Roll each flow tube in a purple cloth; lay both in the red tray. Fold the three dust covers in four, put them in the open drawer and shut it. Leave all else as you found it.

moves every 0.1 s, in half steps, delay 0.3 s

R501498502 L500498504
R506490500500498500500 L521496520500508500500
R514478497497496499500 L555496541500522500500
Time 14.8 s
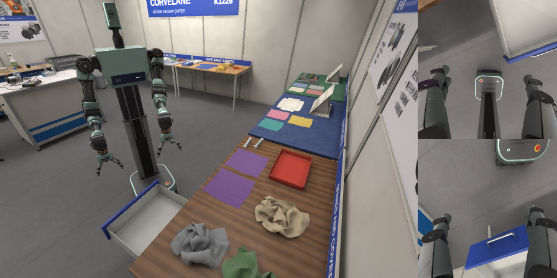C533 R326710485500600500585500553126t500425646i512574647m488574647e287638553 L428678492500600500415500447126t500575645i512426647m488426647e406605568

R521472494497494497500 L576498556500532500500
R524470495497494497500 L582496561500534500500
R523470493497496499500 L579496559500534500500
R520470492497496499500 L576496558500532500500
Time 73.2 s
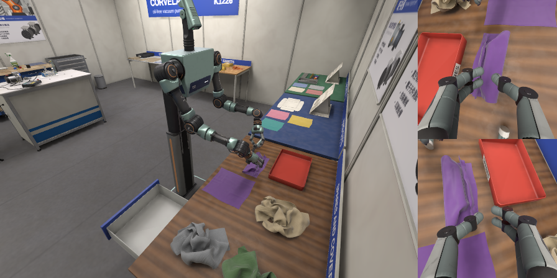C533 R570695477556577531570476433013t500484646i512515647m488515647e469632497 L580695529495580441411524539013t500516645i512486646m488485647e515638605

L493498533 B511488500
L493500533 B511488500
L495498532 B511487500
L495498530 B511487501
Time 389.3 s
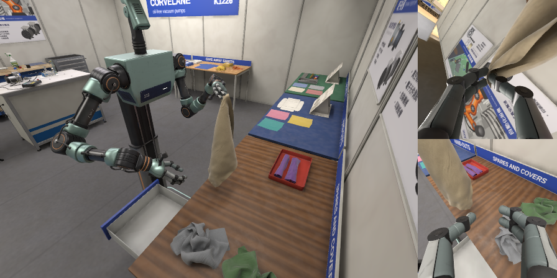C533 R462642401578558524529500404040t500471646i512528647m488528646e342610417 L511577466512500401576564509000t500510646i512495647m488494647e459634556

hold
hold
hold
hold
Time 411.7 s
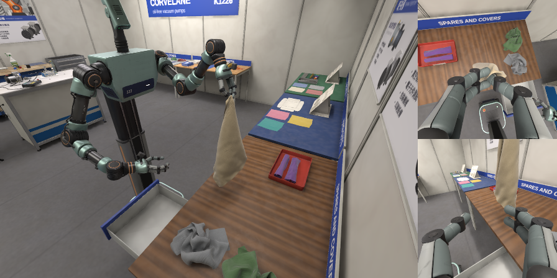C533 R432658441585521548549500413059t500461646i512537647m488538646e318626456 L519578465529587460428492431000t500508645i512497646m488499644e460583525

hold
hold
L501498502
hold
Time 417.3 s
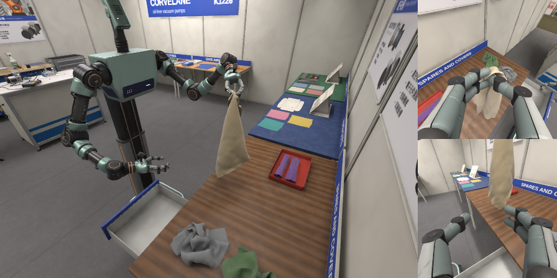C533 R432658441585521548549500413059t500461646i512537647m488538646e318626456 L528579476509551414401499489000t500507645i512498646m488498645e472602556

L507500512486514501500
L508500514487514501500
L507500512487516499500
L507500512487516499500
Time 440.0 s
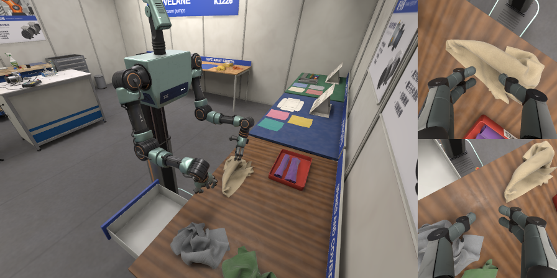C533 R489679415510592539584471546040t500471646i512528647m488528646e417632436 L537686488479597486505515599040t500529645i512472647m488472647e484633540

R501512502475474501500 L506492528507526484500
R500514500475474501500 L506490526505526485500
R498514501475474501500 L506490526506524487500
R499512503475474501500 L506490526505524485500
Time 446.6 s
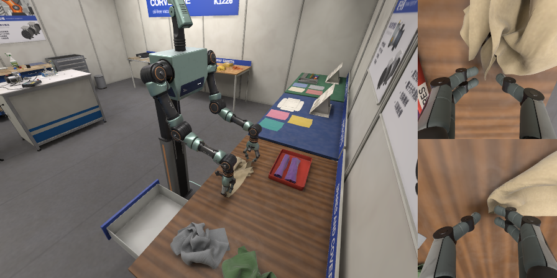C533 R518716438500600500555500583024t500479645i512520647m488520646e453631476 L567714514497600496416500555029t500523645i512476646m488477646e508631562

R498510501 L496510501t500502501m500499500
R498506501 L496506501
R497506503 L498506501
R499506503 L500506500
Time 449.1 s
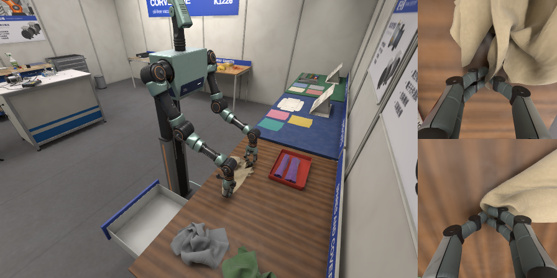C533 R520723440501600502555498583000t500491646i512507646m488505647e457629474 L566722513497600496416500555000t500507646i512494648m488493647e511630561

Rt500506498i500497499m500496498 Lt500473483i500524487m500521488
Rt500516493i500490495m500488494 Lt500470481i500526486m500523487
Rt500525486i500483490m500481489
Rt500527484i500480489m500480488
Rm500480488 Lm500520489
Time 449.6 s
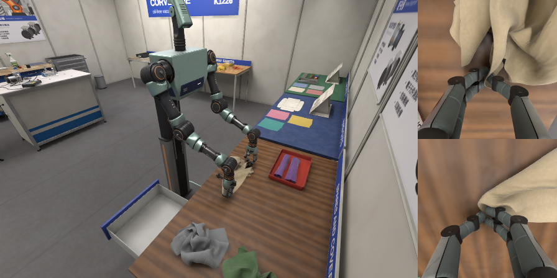C533 R520723441501600502555498583000t500489646i512504647m488501647e457629475 L566722513497600496416500555000t500505646i512495648m488497647e511630561

Ri500481490
R496500501 L498496501
R496494501 L498494501
R496488501t500516490m500487492 L498490501
R498484501498498501500 L499490503
R499484503 L499490503
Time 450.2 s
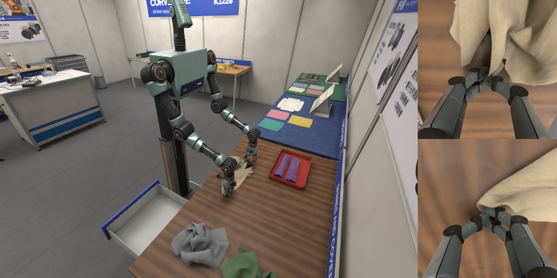C533 R520723441501600502555498583000t500499641i512499644m488494644e457629475 L566722513497600496416500555000t500504646i512496648m488497646e511630561

R499484503498500501500 L499490503
R499482503498508501500 L499490503
R499478503500522500500 L499490503
R500472504500532500500 L499488503
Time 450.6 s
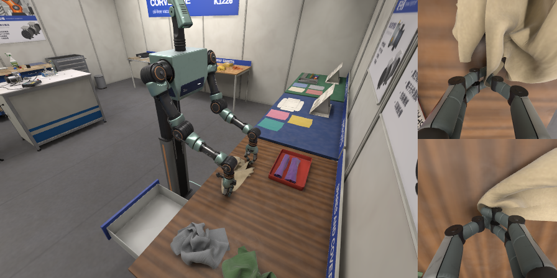C533 R520720440500600501554499584000t500499641i512497643m488494644e456630476 L567720513497600496416500555000t500504646i512496648m488497646e510630561

R500472504500534500500 L499482503
R500472504500534500500 L499476503
R499472503500534500500 L499470503
R499472503500534500500 L499466503
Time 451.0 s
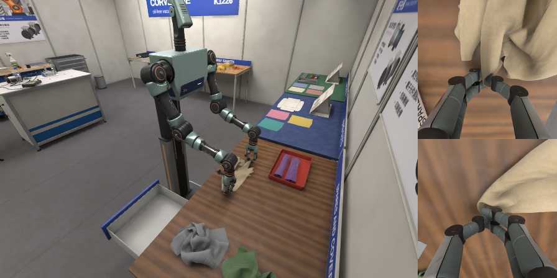C533 R520716441500600500566500575000t500499641i512497643m488494644e454631478 L567718514497600496416500555000t500504646i512496648m488497646e510631562

R500472504500534500500 L500466504
R500472504500534500500 L500466504
R500472504500534500500 L501466502
R500472504500534500500 L501466502
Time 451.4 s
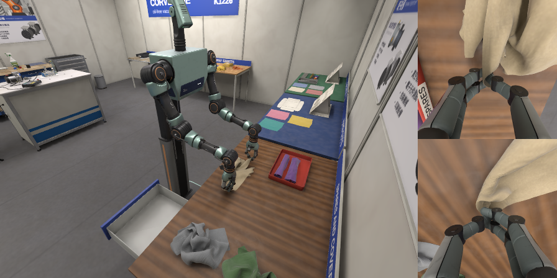C533 R520710441500600500583500555000t500499641i512497643m488494644e453632480 L567712514497600496416500555000t500504646i512496648m488497646e507632563

R500474504500532500500 L500468504
R499478503500524500500 L499474503
R499488503500512500500 L499486503
hold
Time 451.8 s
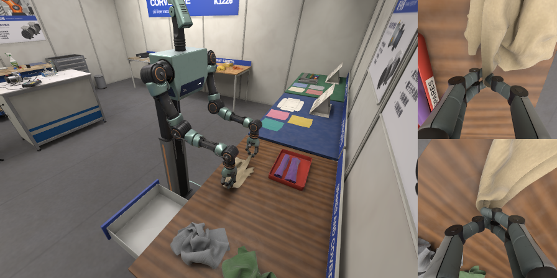C533 R520704442500600500595500531000t500499641i512497643m488494644e452632482 L567705514497600496416500555000t500504646i512496648m488497646e506632563

hold
hold
hold
L498498501
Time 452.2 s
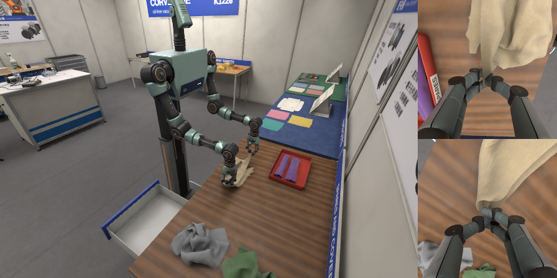C533 R521701443500600500598500520000t500499641i512497643m488494644e452632483 L567701515497600496416500555000t500504646i512496648m488497646e505632564

R497498499
hold
hold
hold
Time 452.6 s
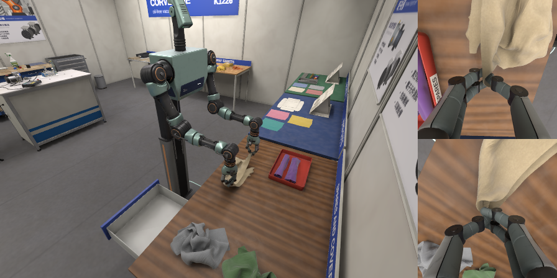C533 R521701443500600500598500521000t500499641i512497643m488494644e452632483 L567702515497600496416500555000t500504646i512496648m488497646e505632564

R496508500t500512493i500492495m500491494
R492516497t500497499i500507500m500507500
R490518495t500480504i500518503m500527503
R492518495t500474504i500524503m500532503
R490518495t500474506
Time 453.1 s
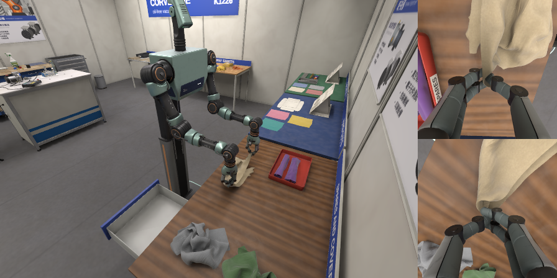C533 R520702442500600500598500521000t500499641i512497643m488494644e452632482 L567702515497600496416500555000t500504646i512496648m488497646e505632563

R492516495t500484502i500518501
R490518495
R492516495i500506500
R495510498
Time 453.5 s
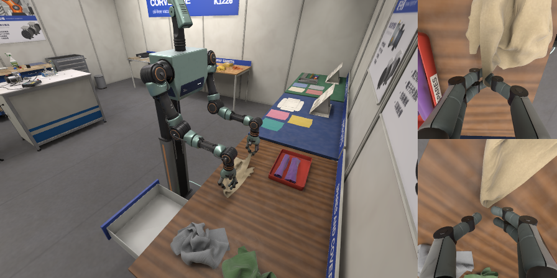C533 R519707441500600500598500521025t500478645i512517646m488522646e451632481 L567702515497600496416500555000t500504646i512496648m488497646e505632563

hold
hold
hold
hold
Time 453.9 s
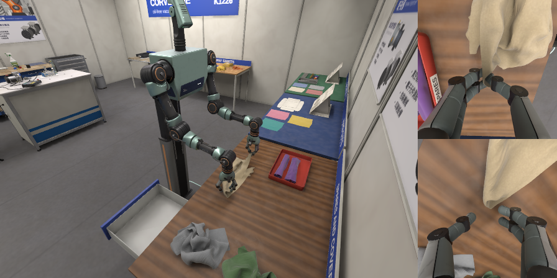C533 R517710440500600500598500521039t500471645i512527646m488528646e450632479 L567702515497600496416500555000t500504646i512496648m488497646e505632563

R500506504500514500500t500497500i500504500m500503500
R501516508500528500500
R501522508500534500500
R503522507500534500500
R503520507500534500500
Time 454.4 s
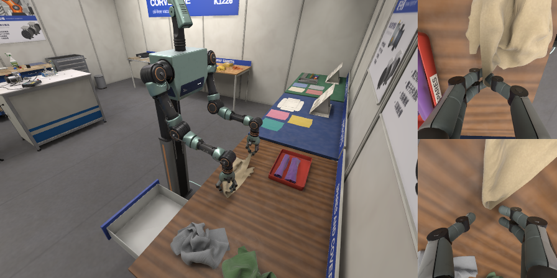C533 R517712440500600500599500513042t500469645i512529646m488529647e451632479 L567702515497600496416500555000t500504646i512496648m488497646e505632563

R500518506500530500500
R498516505500518500500
R499514503
R498512501
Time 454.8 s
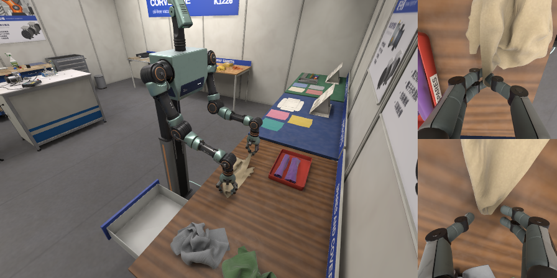C533 R518717442500600500599500488046t500468645i512531646m488530647e453632479 L567702515497600496416500555000t500504646i512496648m488497646e505632563

R498514501
R500512500
R500512500
hold
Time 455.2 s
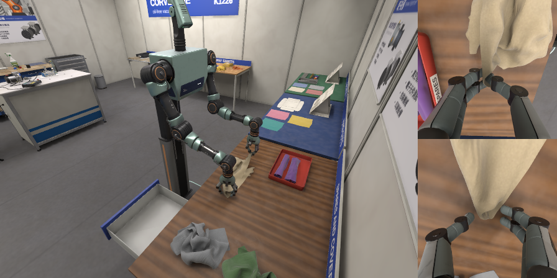C533 R518720442500600500598500483046t500468645i512531646m488531647e454631478 L567702515497600496416500555000t500504646i512496648m488497646e505632563

hold
hold
R497498503
Rt500504500i500497500m500496500
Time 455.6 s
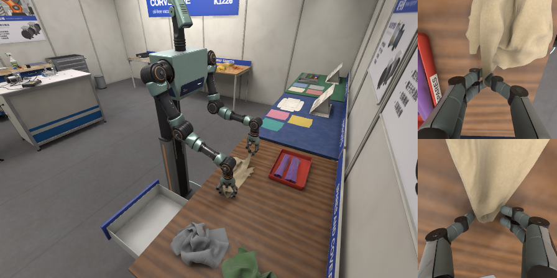C533 R518723442500600500598500483046t500468645i512531646m488531647e455630477 L567702515497600496416500555000t500504646i512496648m488497646e505632563

Rt500505500i500496500m500495500
Rt500505500m500495500
Rt500505500i500496500m500495500
Rt500505500i500496500m500495500
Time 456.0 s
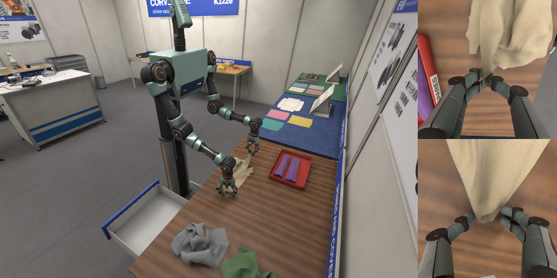C533 R518723442500600500598500483043t500470645i512530646m488529647e455631477 L567702515497600496416500555000t500504646i512496648m488497646e505632563

Rt500505500i500496500m500495500
Rt500505500i500496500m500495500
Rt500505500i500496500m500495500
Rt500505500i500496500m500495500
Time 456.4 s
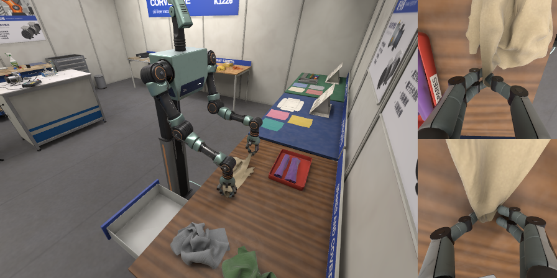C533 R518723442500600500598500483031t500476645i512525646m488523646e455631477 L567702515497600496416500555000t500504646i512496648m488497646e505632563

Rt500505500i500496500m500495500
Rt500505500i500496500m500495500
Rt500505500i500496500m500495500
Rt500505500i500496500m500495500
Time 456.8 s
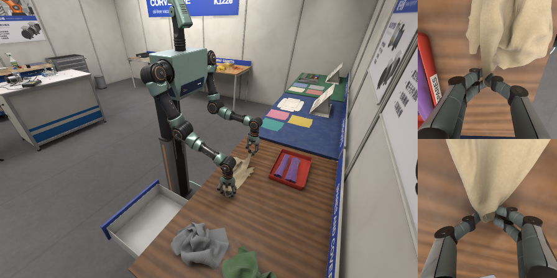C533 R518723442500600500598500483020t500482645i512521646m488517646e455631477 L567702515497600496416500555000t500504646i512496648m488497646e505632563

Rt500505500i500496500m500495500
Rt500505500i500496500m500495500
Rt500505500i500496500m500495500
Rt500505500i500496500m500495500
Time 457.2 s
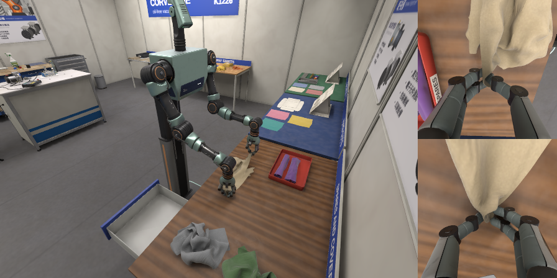C533 R518723442500600500598500483009t500488645i512517646m488512647e455631477 L567702515497600496416500555000t500504646i512496648m488497646e505632563

Rt500505500i500496500m500494500
Rt500506499i500495500m500494499
Rt500506499i500495500m500492499
Rt500502499i500495500m500496499
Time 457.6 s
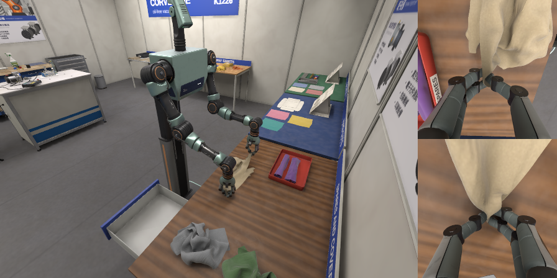C533 R518723442500600500598500483001t500492646i512513647m488508647e455631477 L567702515497600496416500555000t500504646i512496648m488497646e505632563

Ri500494500
Ri500494500m500497498
Ri500493499
Ri500493499
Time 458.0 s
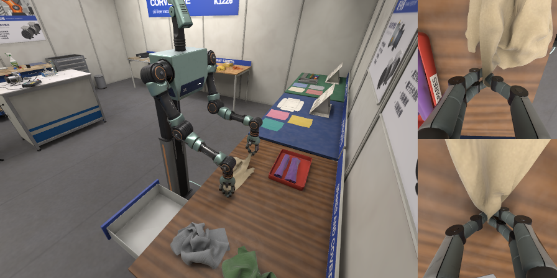C533 R518722442500600500598500483000t500493647i512509647m488507649e455631477 L567702515497600496416500555000t500504646i512496648m488497646e505632563

Rt500512494i500491495m500489495
Rt500522488i500485491m500482491
Rt500529482i500479487m500477487
Ri500479489m500478488
hold
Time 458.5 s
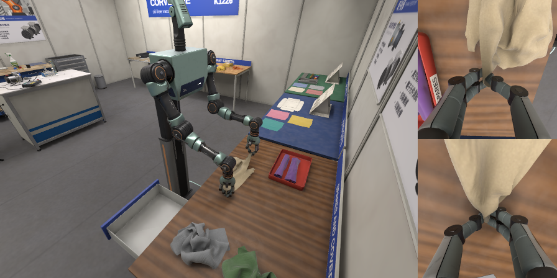C533 R518722442500600500598500483000t500492647i512505648m488506647e455631477 L567702515497600496416500555000t500504646i512496648m488497646e505632563

hold
hold
hold
Ri500480489
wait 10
R498492501
R498484501
R498480501
R497478499500502500500
R499466498500506500500
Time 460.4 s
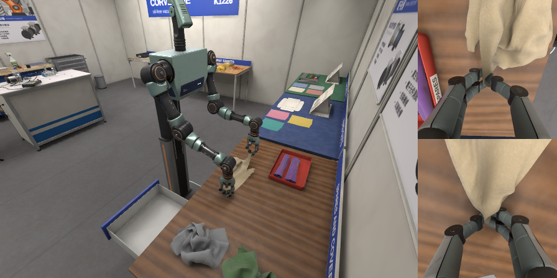C533 R518722442500600500598500483000t500494646i512505646m488504647e455631477 L567702515497600496416500555000t500504646i512496648m488497646e505632563

R501452497500510500500
R501448497500512500500
R500446496500512500500
R500446496500512500500
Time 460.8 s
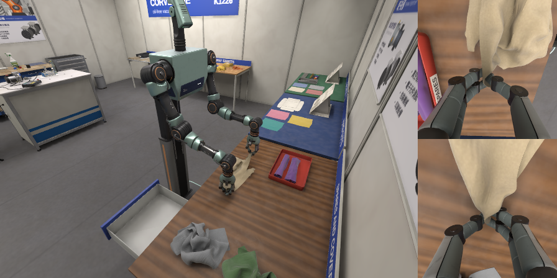C533 R518717442500600500598500481000t500494646i512505646m488504647e453632479 L567702515497600496416500555000t500504646i512496648m488497646e505632563

R499450498500512500500
R499470498
R500488500
R498496501
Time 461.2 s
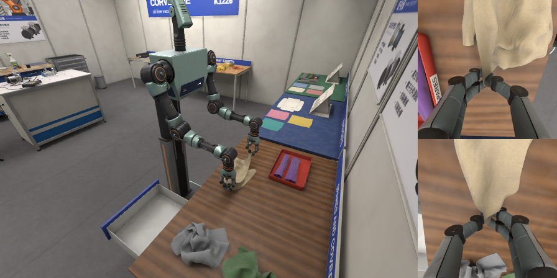C533 R519704440500600500596500470000t500494646i512505646m488504647e451632481 L567702515497600496416500555000t500504646i512496648m488497646e505632563

hold
hold
hold
hold
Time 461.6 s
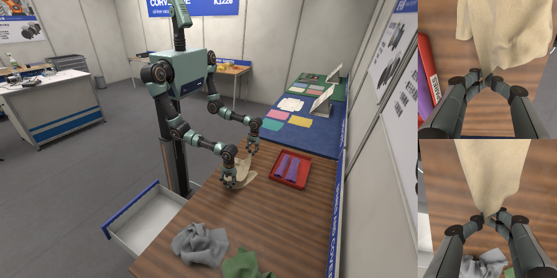C533 R519701440500600500595500469000t500494646i512505646m488504647e451632481 L567702515497600496416500555000t500504646i512496648m488497646e505632563

R507472495501498491500 L493472503490494502500
R513444489502494482500 L484444504478488504500
R515434488503492480500 L483434505474484504500
R513434489503492480500 L481434505475484503500
R515436488503492480500 L483436507476486505500
R515436488504492481500 L484438504476486505500
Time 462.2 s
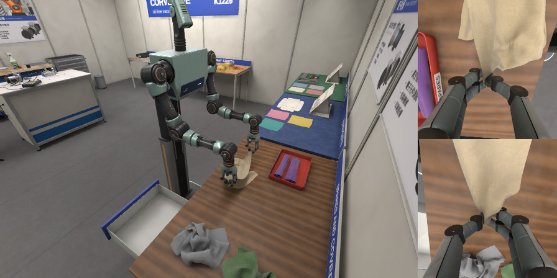C533 R521696439507600501595494471000t500494646i512505646m488504647e449633481 L566696515496599488414503551000t500504646i512496648m488497646e503634567

R516436487504492481500 L486438503476484505500
R516436485503492480500 L484438504474484506500
R515436488503492480500 L483436505474486506500
R513438489503492480500 L481438505476486505500
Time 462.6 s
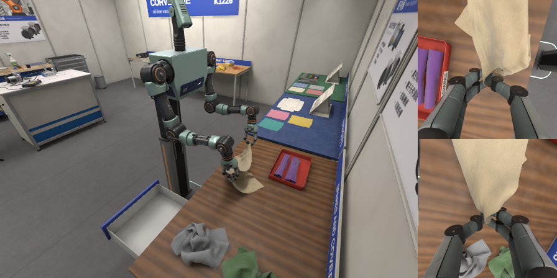C533 R524682436522598504595480476000t500494646i512505646m488504647e446634477 L563682515496595469408509539000t500504646i512496648m488497646e499636576

R517436489503494480500 L478438504478488509500
R522436491501494480500 L477438501477494511500t500473483
R526436494501494480500 L477438501477496513500
R526440494501494480500 L475440501479496512500
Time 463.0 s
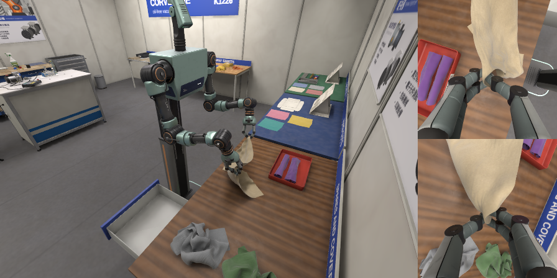C533 R528668433536593508592466482000t500494646i512505646m488504647e443633471 L559668515497588452404511526000t500504646i512496648m488498646e497637587

R523440493501494480500 L475440501479496512500
R523436493502492478500 L475438501477496513500
R521438494503492480500 L473440502477496513500
R521440494501494480500 L473440502477496513500
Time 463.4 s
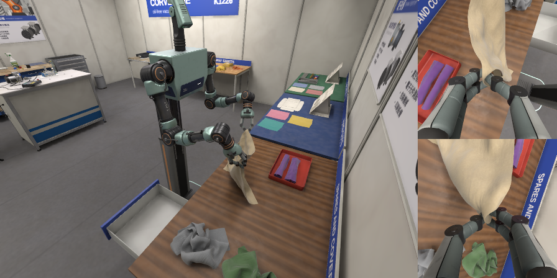C533 R534654431548587510587453485000t500494646i512505646m488504647e443632466 L554654515492578438402507521000t500503646i512496648m488498646e499636597

R523438493501494480500 L475440501478496515500
R526438494501494480500 L475440501480496514500
R523440493501494480500 L474442499479496512500
R523438493502494478500 L472440500477496513500
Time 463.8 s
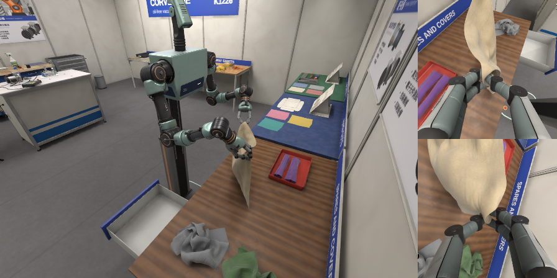C533 R540641430561578514580440489000t500494646i512505646m488504647e444630459 L548641515487566426401500517000t500503646i512496648m488498646e503632610

R523440493502494478500 L472440500477496513500
R521442494501494480500 L475444501478496511500
R512464498500496489500 L486466501488498507500
L494486500
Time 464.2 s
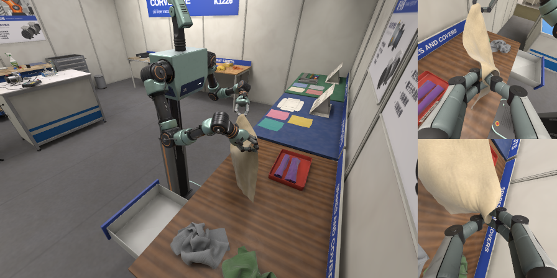C533 R546627428571568518570429492000t500494646i512504646m488504647e445627453 L543627515484552416401492514000t500502646i512496648m488498646e507626622

L498498501498500501500
L498500501
hold
hold
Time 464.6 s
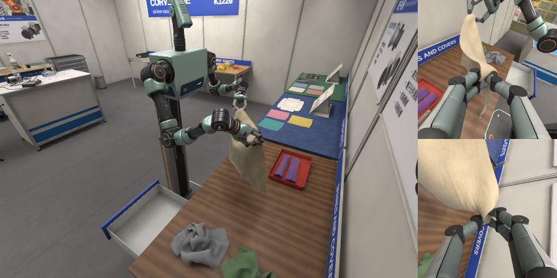C533 R550619428576561520564423494000t500494646i512504646m488504647e447625450 L540619515483543411402487513000t500502645i512496648m488498646e509622629

hold
L498498501
hold
hold
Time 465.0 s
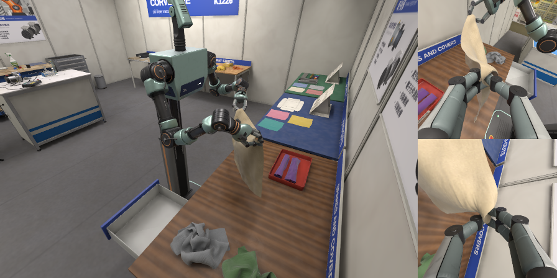C533 R550619427576561520564423494000t500494646i512504646m488504647e447625450 L540619514483542411402487513000t500502645i512496648m488498647e509622629

hold
hold
hold
hold
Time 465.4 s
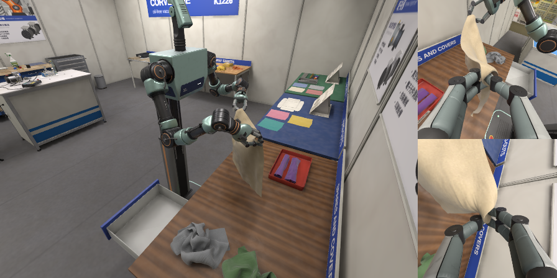C533 R550619427576561520564423494000t500494646i512504646m488504647e447625450 L540619514482542411402487513000t500502645i512496648m488498647e509622629

hold
hold
hold
hold
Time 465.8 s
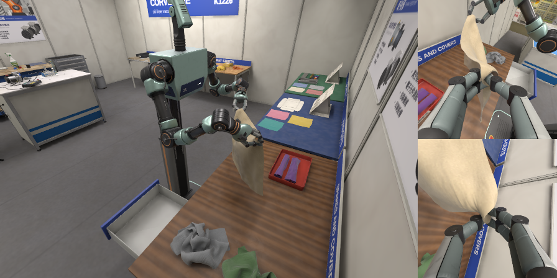C533 R550619427576561520564423494000t500494646i512504646m488504647e447625450 L540619514483542411402487513000t500502645i512496648m488498647e509622629

hold
hold
hold
hold
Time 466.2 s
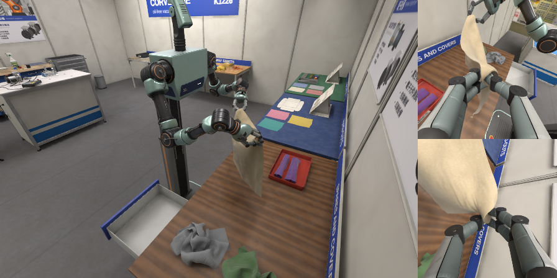C533 R550619427576561520564423494000t500494646i512504646m488504647e447625450 L540619514483542411402487513000t500502645i512496648m488498647e509622629

hold
hold
hold
hold
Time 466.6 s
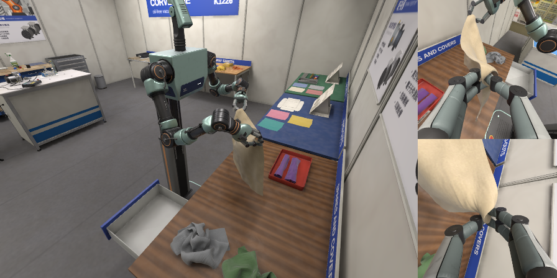C533 R550619427576561520564423494000t500494646i512504646m488504647e447625450 L540619514483542411402487513000t500502645i512496648m488498647e509622629

hold
hold
hold
hold
